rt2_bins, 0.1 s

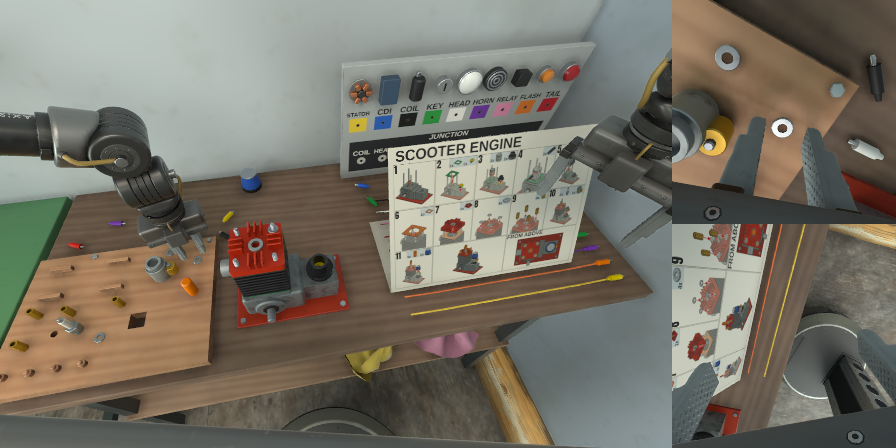R 428 -341 266, 0 0 -100, -76 -65 0, 110. L 479 335 35, 0 0 -100, 47 -88 0, 30. Base. Camera 125 3 607, 61 3 -79, 5 -100 0

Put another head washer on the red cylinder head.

0 128 128 128 128 128 128 0 128 128 125 128 128 128 186 128 128 128
